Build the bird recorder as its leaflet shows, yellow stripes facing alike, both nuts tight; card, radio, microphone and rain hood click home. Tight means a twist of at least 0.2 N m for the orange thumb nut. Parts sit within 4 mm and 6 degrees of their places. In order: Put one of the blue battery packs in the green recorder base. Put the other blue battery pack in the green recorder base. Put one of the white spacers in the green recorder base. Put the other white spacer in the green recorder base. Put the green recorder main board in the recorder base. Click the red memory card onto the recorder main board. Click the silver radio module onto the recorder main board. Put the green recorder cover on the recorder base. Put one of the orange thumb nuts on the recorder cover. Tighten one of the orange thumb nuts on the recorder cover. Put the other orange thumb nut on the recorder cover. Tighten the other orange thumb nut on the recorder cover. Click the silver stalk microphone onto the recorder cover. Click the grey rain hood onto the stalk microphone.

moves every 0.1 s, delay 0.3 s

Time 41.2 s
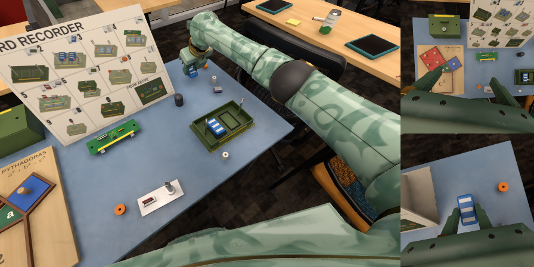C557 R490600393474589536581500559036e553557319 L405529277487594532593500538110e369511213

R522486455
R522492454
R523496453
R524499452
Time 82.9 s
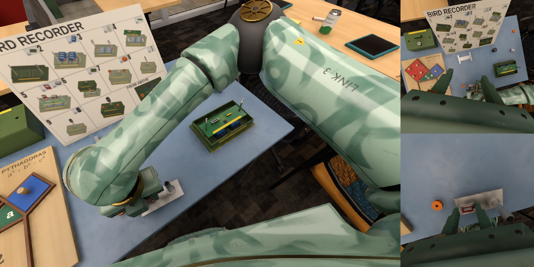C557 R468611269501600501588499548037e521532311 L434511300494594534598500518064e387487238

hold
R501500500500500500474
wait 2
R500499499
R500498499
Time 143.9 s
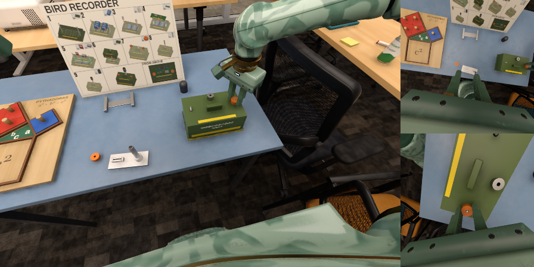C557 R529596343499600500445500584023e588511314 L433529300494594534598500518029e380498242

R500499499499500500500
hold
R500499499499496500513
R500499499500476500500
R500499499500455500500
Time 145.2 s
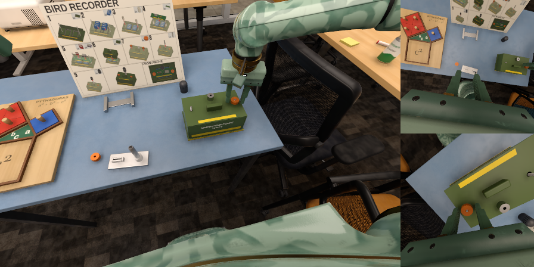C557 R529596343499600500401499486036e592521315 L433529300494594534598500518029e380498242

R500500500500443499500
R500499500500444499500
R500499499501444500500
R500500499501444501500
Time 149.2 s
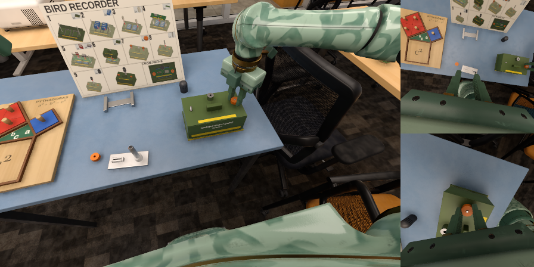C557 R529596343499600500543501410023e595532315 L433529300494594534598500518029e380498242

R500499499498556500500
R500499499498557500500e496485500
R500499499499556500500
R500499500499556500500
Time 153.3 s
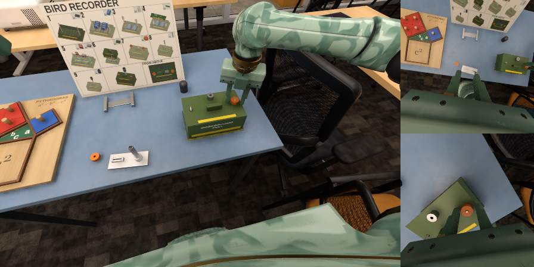C557 R529596343499600500600501500036e596541314 L433529300494594534598500518029e380498242

R500500499500444500500
R500500499501444500500
R500500499501443500500
R500500499501448500500
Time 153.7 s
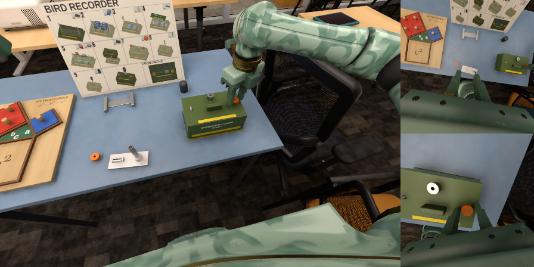C557 R529596343499600499558501582036e595546314 L433529300494594534598500518029e380498242

R500500500500468500500
R500500500500489500500
hold
hold
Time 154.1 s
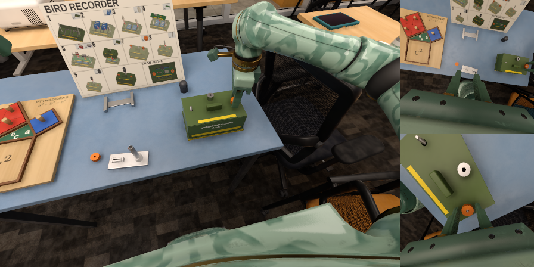C557 R529596343499600500493500600036e594551314 L433529300494594534598500518029e380498242

R500499499500524500477
R500499499499548500500
R500499500499556500500
R500499500499556500500
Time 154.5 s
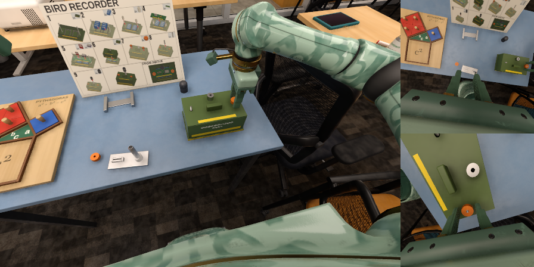C557 R529596343499600499494500600036e594550314 L433529300494594534598500518029e380498242

R500500500499557500500
R500502500499557499500
R500502500499557499500
R500502500499556500500
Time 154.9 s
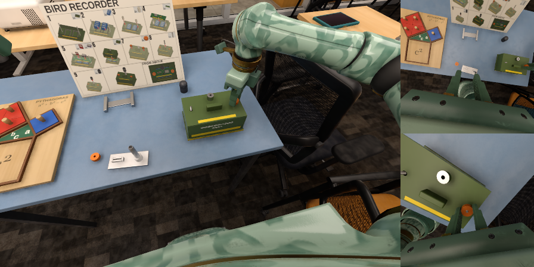C557 R529596343499600500577501564025e595545314 L433529300494594534598500518029e380498242

R500502500499557500500
R500502500499556500500e499486501
R500502500499556500500
R500502500499557500500
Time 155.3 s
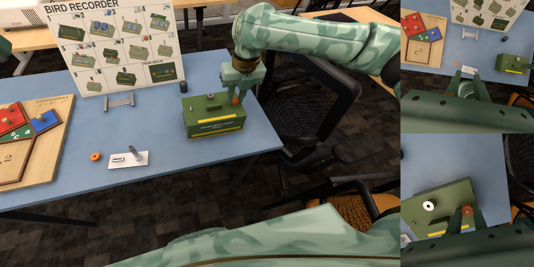C557 R529596343499600500600501494025e595540315 L433529300494594534598500518029e380498242

R500502500499556500500
R500502500499556499500
R500502500499557499500
R500502500499557500500
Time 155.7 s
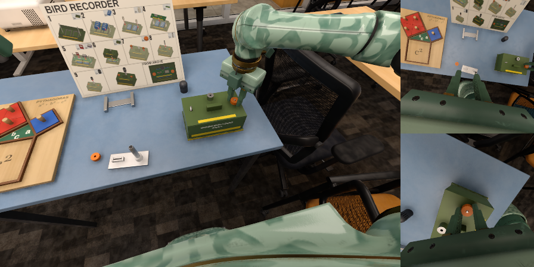C557 R529597343499600500552501415025e595535315 L433529300494594534598500518029e380498242

R500502500499555500500
R500502500499556500500
R500502500498556500500
R500502500498556500500
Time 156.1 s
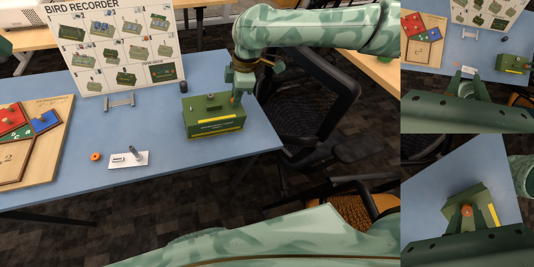C557 R529597343499600500479500402025e595530315 L433529300494594534598500518029e380498242

R500502500499556500500e496486500
R500502500499557500500
R500502500499557500500
R500502500499556500500
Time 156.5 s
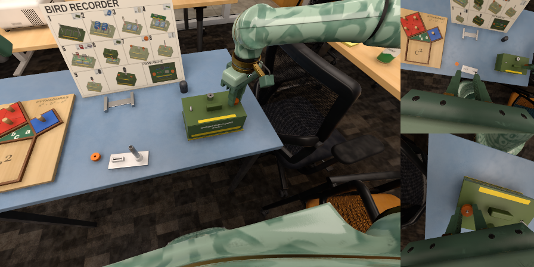C557 R529597343499600500413499451025e593524315 L433529300494594534598500518029e380498242

R500502500499557500500
R500502500499557500500
R500502500499557500500
R500502500499552500500
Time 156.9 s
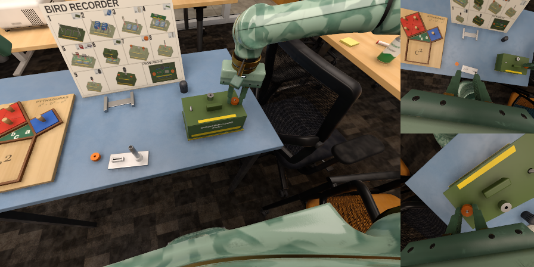C557 R529597343499600500410499544025e591518315 L433529300494594534598500518029e380498242

R500502500500532500500
R500502500500512500500
hold
hold
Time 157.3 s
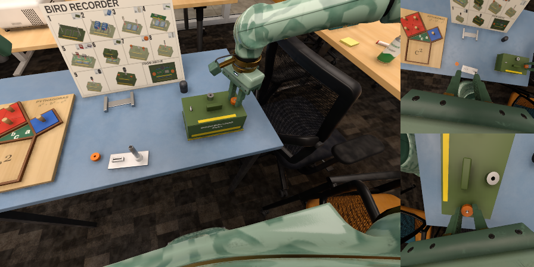C557 R529597343499600500460500592025e589514314 L433529300494594534598500518029e380498242

R500500500500476500511
R500499500501453500500e504509501
R500498500501445500500
R500498499501444500500
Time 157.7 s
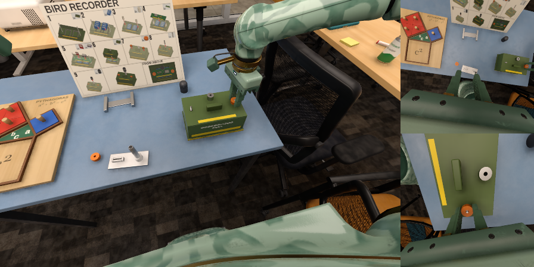C557 R529597343499600500458500591025e590514314 L433529300494594534598500518029e380498242

R500499500501444500500
R500500500501445500500
R500500499501445500500
R500500499501444500500
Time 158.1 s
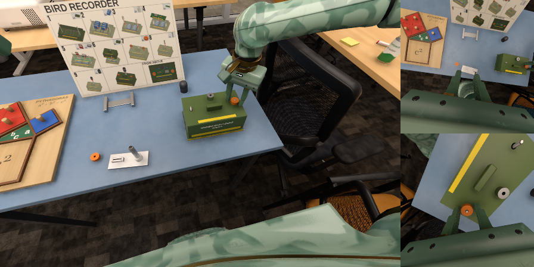C557 R529596343499600500404499530036e592520315 L433529300494594534598500518029e380498242

R500500500501445500500
R500500500501445500500
R500500499501445500500
R500500499501445500500
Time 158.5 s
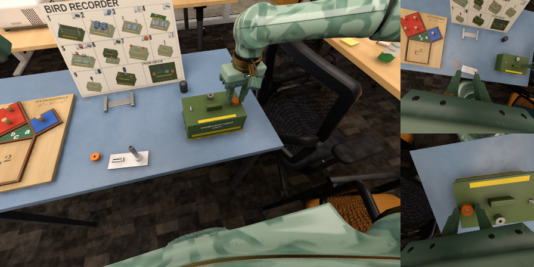C557 R529596343498600500414499448036e594526315 L433529300494594534598500518029e380498242

R500500499501444500500
R500500500501446500500e501508500
R500500500501446500500
R500499499501445500500
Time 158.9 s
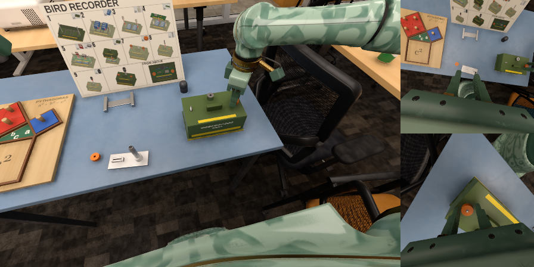C557 R529596343498600500482500402036e595532315 L433529300494594534598500518029e380498242

R501500499501444500500
R500500500501445501500
R500500500501445501500
R500500499501445500500
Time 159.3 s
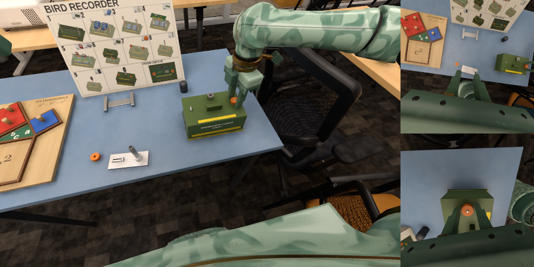C557 R529596343498600500561501421036e596536315 L433529300494594534598500518029e380498242

R500500499501445500500
R500499499501445500500
R500499500501444501500
R500500500501445501500
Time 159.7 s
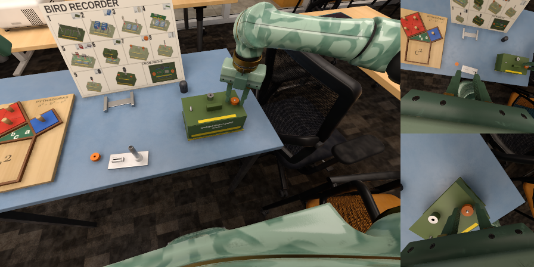C557 R528596343498600499600502493036e596541314 L433529300494594534598500518029e380498242

R500500499501445500500
R500500499501445500500e499508499
R500500499501445501500
R501500500501449501500
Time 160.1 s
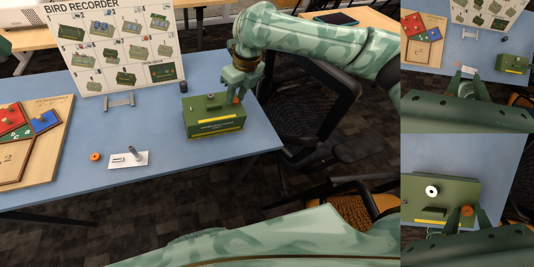C557 R529596343498600499571502570036e595546314 L433529300494594534598500518029e380498242

R500500500501468500500
R500499500500489500500
R500499499
hold
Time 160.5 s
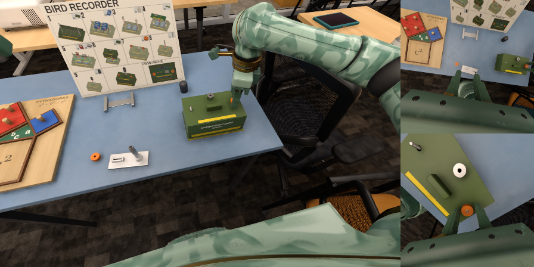C557 R529597343499600499502501600036e594550314 L433529300494594534598500518029e380498242

R500500499500504500477
R500500500500524499500
R500499500500545499500
R500499500500555499500
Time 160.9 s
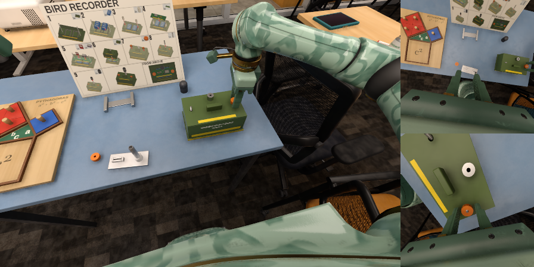C557 R529597343499600499500501600031e595550314 L433529300494594534598500518029e380498242

R500500500500495500500
hold
hold
hold
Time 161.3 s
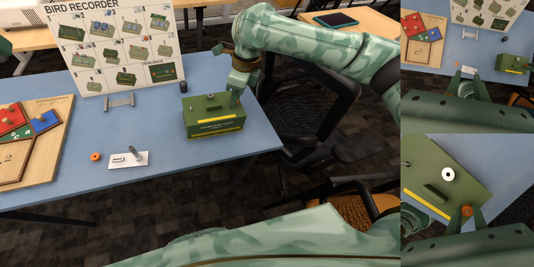C557 R529597343499600499550501587025e595548314 L433529300494594534598500518029e380498242

hold
R500500499500500500500
R500501499500507500500
R500503499500515500500
R500503499500521500500
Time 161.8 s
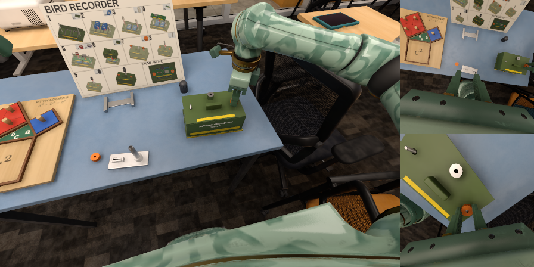C557 R529597343499600499529501596023e595548314 L433529300494594534598500518029e380498242

R500504500499521500500
R501504500499515500500
hold
hold
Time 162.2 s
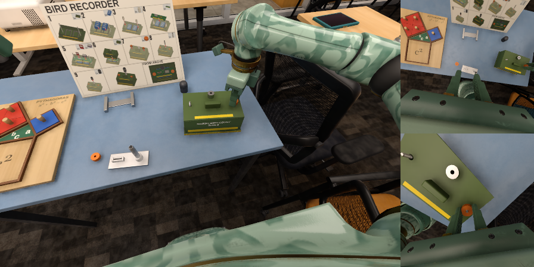C557 R528597343499600500551501586023e595547314 L433529300494594534598500518029e380498242

R501504499499502500500
R501504499499505500500
R501505499499510500500
R501505499499512500500
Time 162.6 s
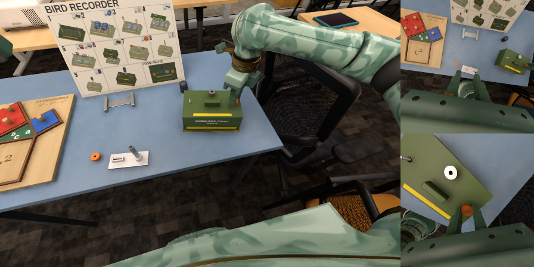C557 R528597343499600500555501583023e595547314 L433529300494594534598500518029e380498242

R501505499499513500500
R501505499499509500500
hold
hold
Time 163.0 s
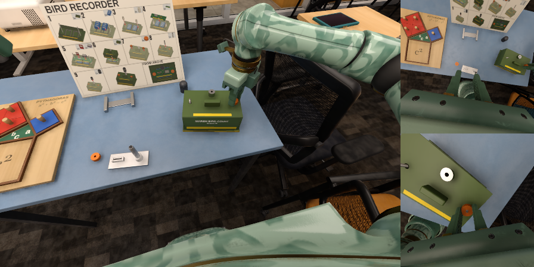C557 R528597343499600500566501575023e595546314 L433529300494594534598500518029e380498242

hold
R501505500500503500511
hold
hold
hold
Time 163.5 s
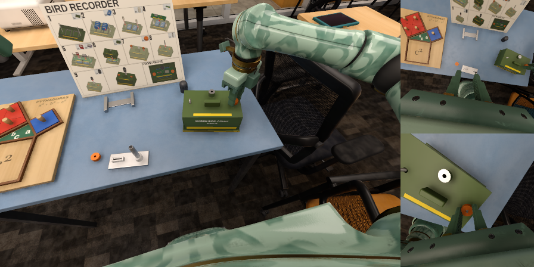C557 R528597343498600500568501574024e595546314 L433529300494594534598500518029e380498242

R500499499 L500502500
R500493499 L497516500498497500500
R501484499 L493531500496493499500
R503477497 L491544500494490498500
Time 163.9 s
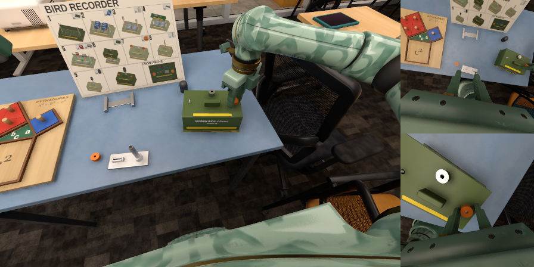C557 R529598343499600500569501572034e595546314 L433529300494594534598500518029e380499242

R507472494 L489551500493489498500
R515467489500502500500 L489553500493489498500
R521463484502506501500 L490553501494489498515
R524460481504513504500 L490554500494488497500
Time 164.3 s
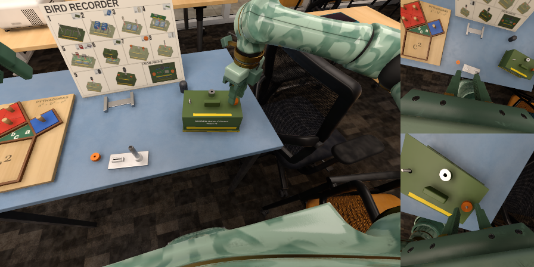C557 R530590342498600500569501572034e597541314 L430544300492596526596500529029e377506244

R524461481506519505500 L490553500494488497500
R524460482508521505500 L490554501494488497500
R524460483508521504500 L490553501494489497500e496523503
R525460483508522504500 L490553501494489496500
